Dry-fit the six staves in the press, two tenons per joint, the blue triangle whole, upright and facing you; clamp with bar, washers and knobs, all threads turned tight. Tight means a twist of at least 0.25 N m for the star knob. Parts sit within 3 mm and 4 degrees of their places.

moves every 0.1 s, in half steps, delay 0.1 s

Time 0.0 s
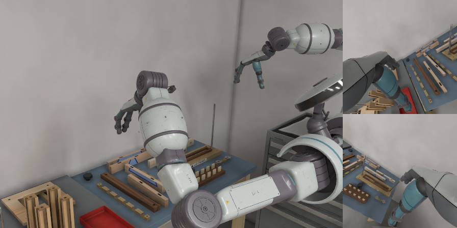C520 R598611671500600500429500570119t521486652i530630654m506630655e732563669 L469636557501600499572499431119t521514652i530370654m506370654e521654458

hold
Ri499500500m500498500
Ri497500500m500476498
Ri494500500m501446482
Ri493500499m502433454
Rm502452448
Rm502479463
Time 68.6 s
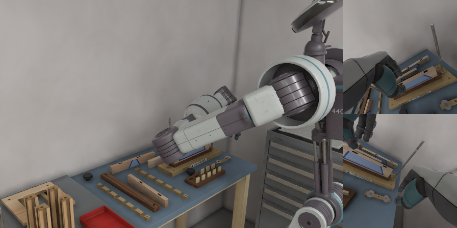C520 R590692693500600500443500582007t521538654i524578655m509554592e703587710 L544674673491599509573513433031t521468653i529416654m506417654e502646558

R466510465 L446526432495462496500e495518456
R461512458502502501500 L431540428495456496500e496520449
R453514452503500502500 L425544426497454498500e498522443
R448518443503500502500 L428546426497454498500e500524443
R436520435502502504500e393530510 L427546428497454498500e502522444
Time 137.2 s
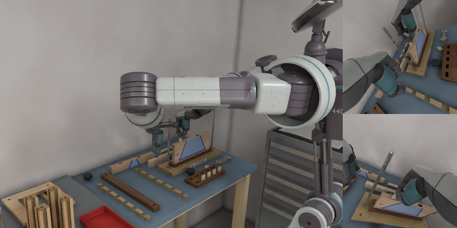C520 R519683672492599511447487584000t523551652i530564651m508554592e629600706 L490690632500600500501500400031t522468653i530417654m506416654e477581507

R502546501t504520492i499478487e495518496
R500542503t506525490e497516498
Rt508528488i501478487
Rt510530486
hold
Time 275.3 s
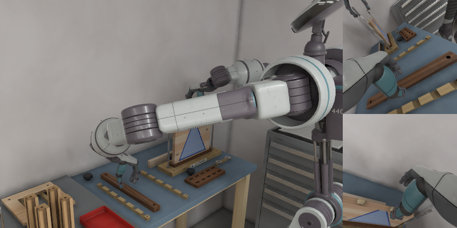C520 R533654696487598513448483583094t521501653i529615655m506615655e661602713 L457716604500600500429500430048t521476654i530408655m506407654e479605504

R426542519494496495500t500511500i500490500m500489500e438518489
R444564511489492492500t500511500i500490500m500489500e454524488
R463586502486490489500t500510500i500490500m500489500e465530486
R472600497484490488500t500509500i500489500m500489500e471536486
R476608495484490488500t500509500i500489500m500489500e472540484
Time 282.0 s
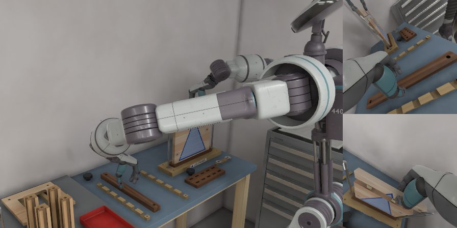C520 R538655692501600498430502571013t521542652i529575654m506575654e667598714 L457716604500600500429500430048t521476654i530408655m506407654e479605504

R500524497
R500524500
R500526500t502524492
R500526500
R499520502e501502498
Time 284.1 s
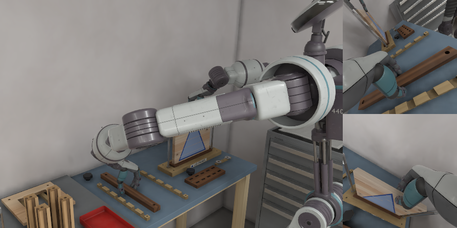C520 R538664692501600494430505572013t521541653i531574654m505575653e666601713 L458724604500600500429500430048t521476654i530408655m506407654e480609506

Rt500499500i500501500m500501500 Lt500494500m500508500
Lt500495500i500506500m500505500
Ri500501500m500501500 Lt500495500i500506500m500505500
Rt501500500i500501500m500501500 Lt500498499i500502499m500501500
Rt500498500i500503500m500503500 Lt501488497i500507498m500503499
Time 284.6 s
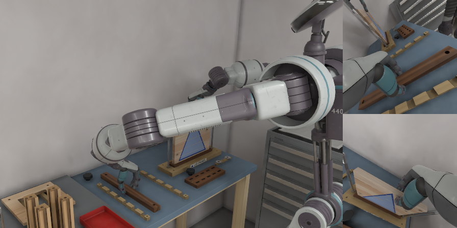C520 R538664692501600494430505571017t521538653i531576654m506576654e666602713 L458724604500600500429500430034t521470654i530416655m506415654e480609506

Rt500493500i500508500m500507500 Lt502476493i499514496m500506498
Rt500491500i499509500m500508500 Lt503469490i499519494m500509497
Rt500494500i499506500m500506501 Li499519494
Rt500498500 Lt504470490i500521493m501511496
hold
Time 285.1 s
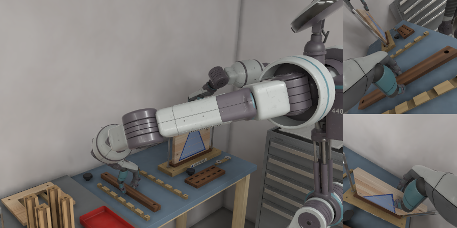C520 R538664692501600494430505571034t521530653i530585654m506585654e667602713 L458724604500600500429500430030t521466652i529416654m505415654e480609506

L500498500i500521494
L500486500t503472491i499520494
L500470500
R501494498 L502446501t503474492i500518495m500509497e495468486
R501488498 L504428501500498497500t503476493i500517495e494458478
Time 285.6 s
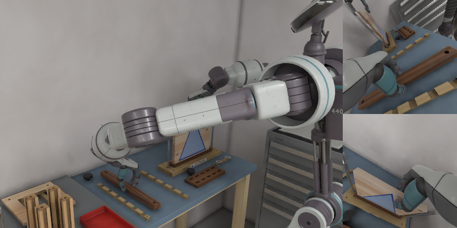C520 R538664692501600494430505571034t521531653i530585654m506585654e667602713 L458720604500600500429500429030t521467653i529417654m506416654e480608504

R503472500 L510410503501492498500e495450466
R509460494 L520408503498486499500t502477494i499516496e498450456
R522448484 L530396507500480500500t502478494m500508498e503444450
R544458471500498500500 L540398507501474498500i500515496e505446446
R568474456502498501500 L544396508501472498500t502479494m500507498e509448444
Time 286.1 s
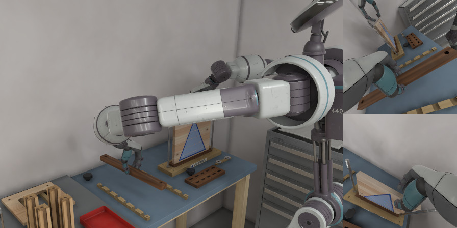C520 R541655689501600494430505571034t521531653i530585654m506585654e668598714 L463696605500600500438500422030t521467653i529417655m506416654e479595495

R585494446503498500500 L546398509501472498500t502480494i500513496e510452450
R589514452 L543394512500472500500t502481495e512452451
R581536466501500498500 L543394510500470500500t502482496i500512497m500506498e512454457
R569564484501500498500 L543398510500470497500t502480495i500513497m501507498e513458460
R558582503503498500500 L542396511501472498500t502479494i500514496e514460465
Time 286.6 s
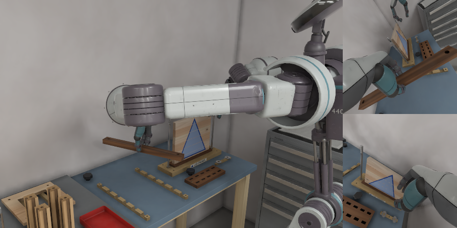C520 R562658679500600497429502571034t521531653i530585654m506585654e684598713 L474669608499600500461500408031t521468653i530417654m505416654e482582482

R553596512 L542398511501472498500e513462470
R551598516503498500500 L543396512501472498500t502480494i499513496m500507497
R549596514 L544400511500470497500t502481495
R545588514502500501500 L546404515500470497500
R533566512502500501500 L551422528500472500500t502478494i500514496
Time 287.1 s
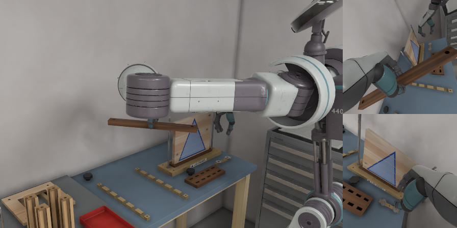C520 R575682682501600499428501570034t521531653i530585654m506585654e699605709 L485643611500600500487500401030t521468653i530417654m506416654e485573474

R524546508e520506493 L559444544500472500500t502477494i500515496m500508498e491462536
R511522506 L568470563498472499500e482460564
L574488575500470497500t502476493m500508497e478464586
R500502500 L577500580501470498500t502477494e478464599
L577500580500472500500
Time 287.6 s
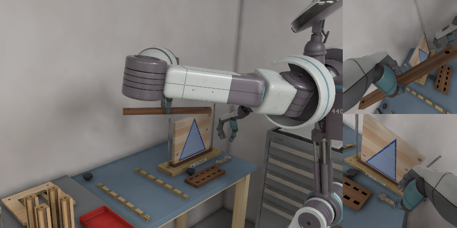C520 R579691684500600499428501570034t521531653i530585654m506585654e704608707 L502633625500600500513499401030t521467653i530417654m506416654e482563486

L579496582500472500500t502479494i499514496m500507497
L579500582501470498500e490476630
L578502583503470500500e498476633
L571504586502472501500e506480639
L558512589502472501500e513488640
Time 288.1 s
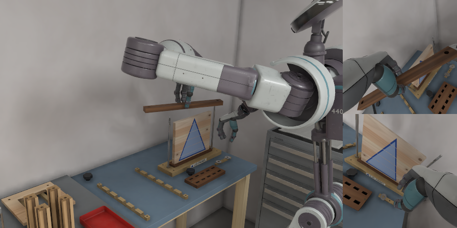C520 R579691683500600499428501570034t521531653i530585654m506585654e704608707 L522633647500600500538500408030t521468653i529417654m505416654e479556518

L546524592500470500500t502477494e519500642
L532532597500470500500e525508636
L524534601500472500500e532514631
L521536596501472498500e534518621
L520534587502474501500e537520608
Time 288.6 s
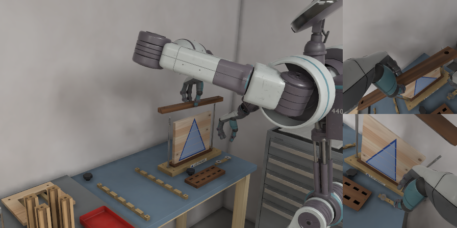C520 R579691683500600499428501570034t521531653i530585654m506585654e704608707 L531640672500600499561499421030t521467653i529417654m505416654e484556554

L515524566502482501500e530518580
L509512544502488501500e523510550
L502508517t502478494e510506523
L498500503
hold
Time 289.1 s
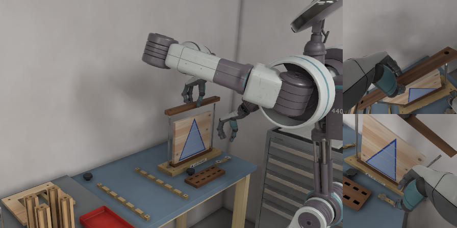C520 R579691684500600499428501570034t521531653i530585654m506585654e704608707 L534645685500600499571500429030t521467653i529417654m505416654e491560573

hold
L499506504
L500514507501500498500
L499516504
L497512500
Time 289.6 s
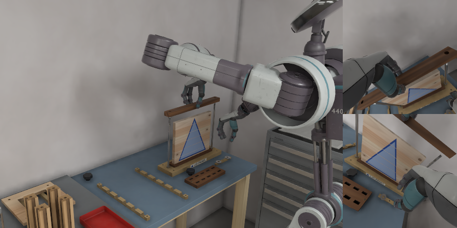C520 R580691683500600499428501570034t521531653i530585654m506585654e704608707 L534647686501600500571500429030t521467653i529417654m505416654e491561573

L498508499
L501508498
L500508500
L500508500
L500508500
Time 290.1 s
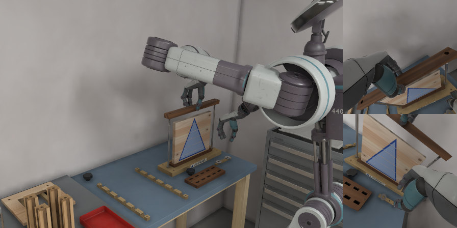C520 R580691683500600499428501570034t521531653i530585654m506585654e704608707 L534650686501600500571500429030t521467653i529417654m505416654e491563573

L500508500
hold
hold
hold
L500504500
L500512500
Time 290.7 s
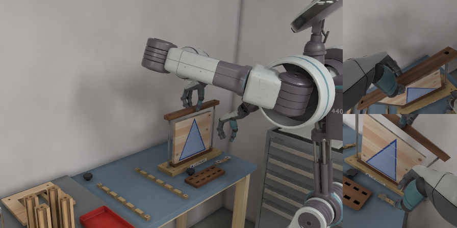C520 R579691683500600499428501570034t521531653i530585654m506585654e704608707 L534651686501600500571500429030t521467653i529417654m505416654e491564574

L500520500e502506504
L500526500t501478494e501508506
L500524500e499510504
L501526498e499516504
L498514499
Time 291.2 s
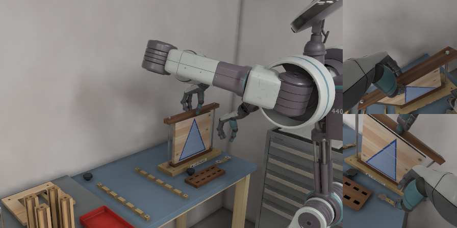C520 R580691683500600499428501570034t521531653i530585654m506585654e704608707 L534657686501600500571499429030t521467653i529417654m505416654e491567575

L498508499
L498504499
L500502500
R499500502
L498502499
